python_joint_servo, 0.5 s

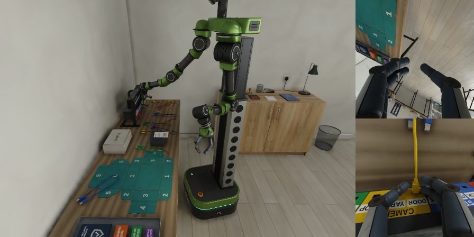R joints 36 36 36 -33 -54 -97, 563 -602 864, 17 9 -98, 17 98 12, 22, tips 0 -20 145, 12 19 147, -12 19 146. L joints 33 -23 128 -28 -111 -35, 282 427 991, 33 34 -88, -94 6 -33, 22, tips 0 20 146, 12 -19 147, -12 -19 147. Torso joints 776. Base. Camera 637 1314 1706, -20 -86 -46, -97 23 -1
right.servo_j([0.630, 0.627, 0.623, -0.573, -0.939, -1.698])
right.gripper.move(0.022)
right.move_thumb(0.000, -0.020, 0.145)
right.move_index(0.012, 0.019, 0.147)
right.move_middle(-0.012, 0.019, 0.146)
left.servo_j([0.580, -0.399, 2.235, -0.495, -1.932, -0.611])
left.gripper.move(0.022)
left.move_thumb(0.000, 0.020, 0.146)
left.move_index(0.012, -0.019, 0.147)
left.move_middle(-0.012, -0.019, 0.147)
torso.move(0.776)
base.move(0.000, 0.000, 0.000)

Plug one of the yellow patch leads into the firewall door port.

right.servo_j([0.593, 0.479, 0.848, -0.702, -0.937, -1.562])
left.servo_j([0.579, -0.399, 2.235, -0.495, -1.932, -0.610])
base.move(0.000, 0.000, 0.001)
